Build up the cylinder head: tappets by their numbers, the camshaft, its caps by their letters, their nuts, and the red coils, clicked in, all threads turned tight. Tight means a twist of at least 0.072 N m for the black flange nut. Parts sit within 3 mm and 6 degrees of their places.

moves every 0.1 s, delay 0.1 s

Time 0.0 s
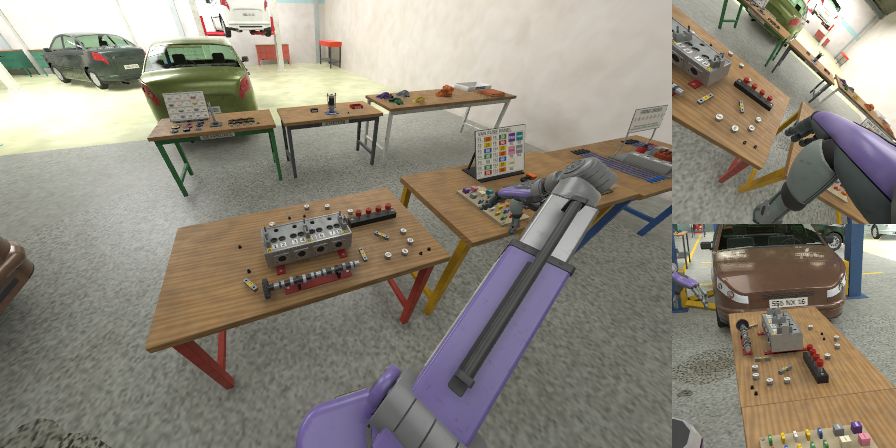C542 R622609381500600500476500597093t515490622i521603619m504605623r487605619l472601598e615568339

hold
R500497500
R500490500e500490500
R499481499e500482500
R499474499e500475500
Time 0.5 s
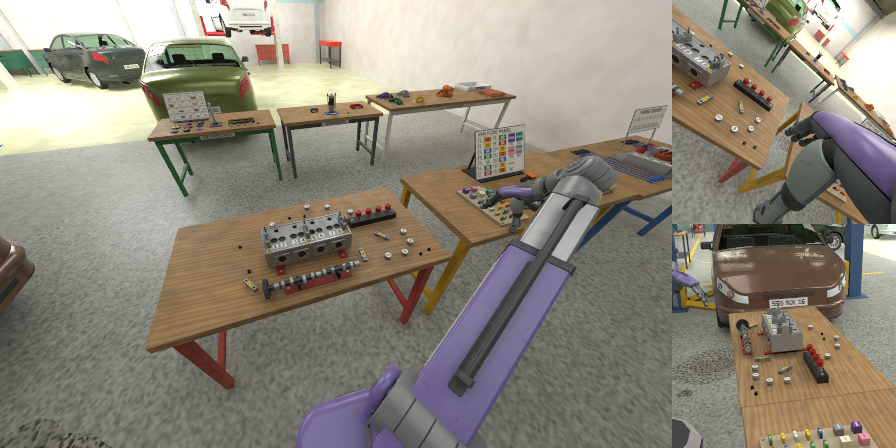C542 R622607381500600500476500597093t515490622i521603619m504605623r487605619l472601598e615567339

R499472500e500473500
R500473500e501474500
R500477500e500477500
R500485499e500485500
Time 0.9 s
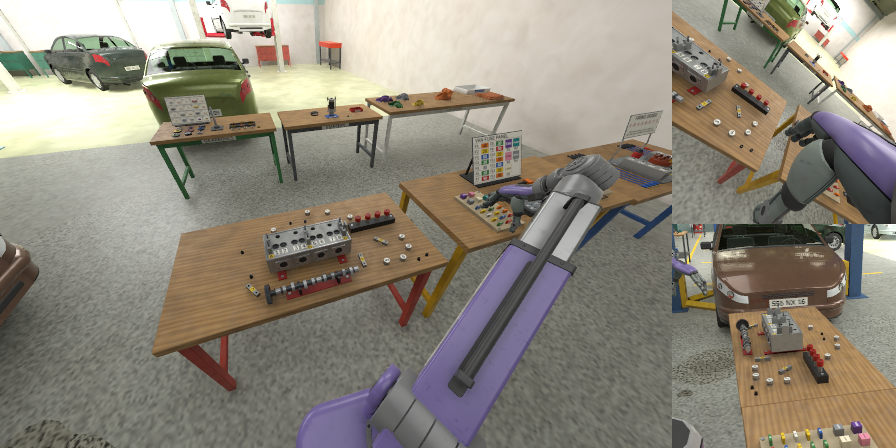C542 R622607381500600500476500597093t515490622i521603619m504605623r487605619l472601598e615567339

hold
R499499500
R499500500
hold
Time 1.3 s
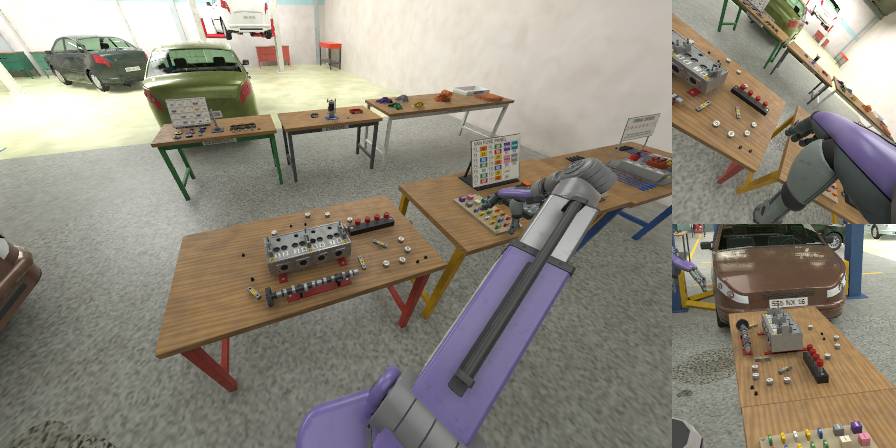C542 R622609381500600500476500597093t515490622i521603619m504605623r487605619l472602598e615568339

hold
R498507506500500499500
R496515512501500497500
R495523517501499497500
R494524517501499497500
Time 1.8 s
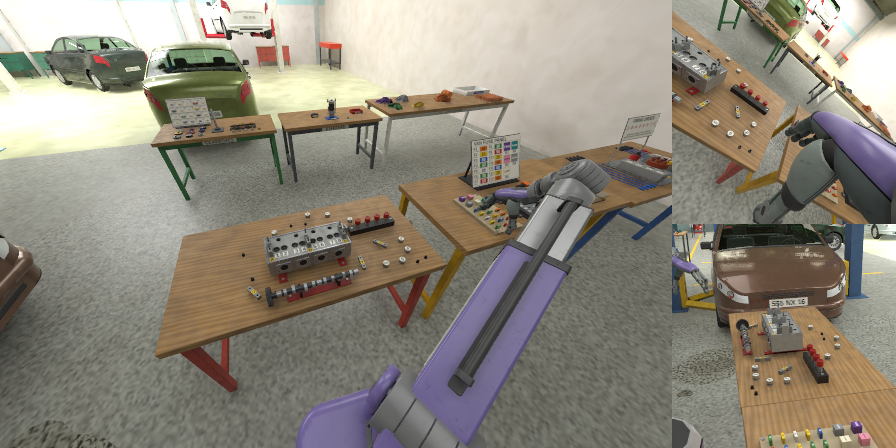C542 R621611383501600500476500597093t515490622i521603619m504605623r487605619l472602598e614571341

R496516511
R498506504
hold
hold
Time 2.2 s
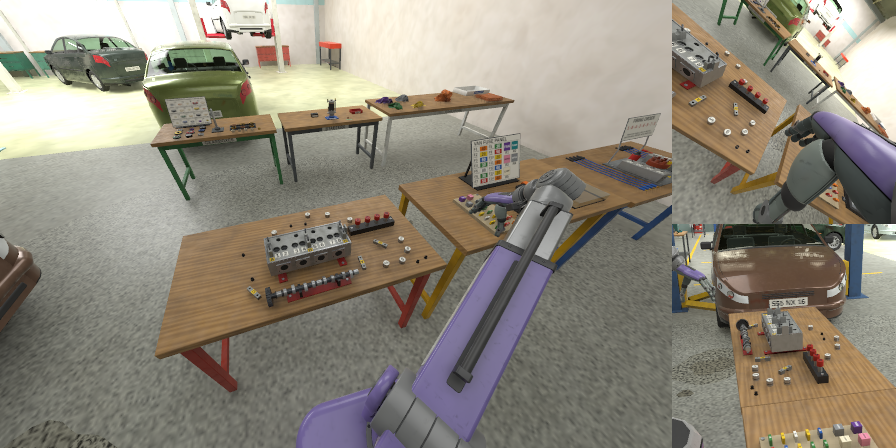C542 R620618388504600501475500597093t515490622i521603619m504605623r487605619l472602598e612576344

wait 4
Rm500499500
Ri498500500m500488501r500493502l500499501
Ri496500500m500458493r500469502l501484506
Ri495500500m501445481r502439484l505455503
Rm502448469r503436461l508439485
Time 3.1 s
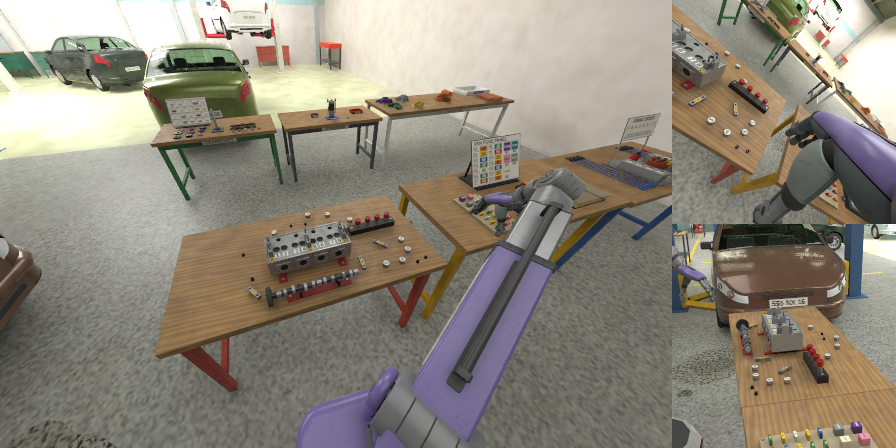C542 R620618387504600501475500597086t515490622i519603619m504579622r488587623l472593603e612576344

Rm502471474r501457457l508450470
Ri499500500r501485472
Rm501495492r501498490
Rm500497493r501499498
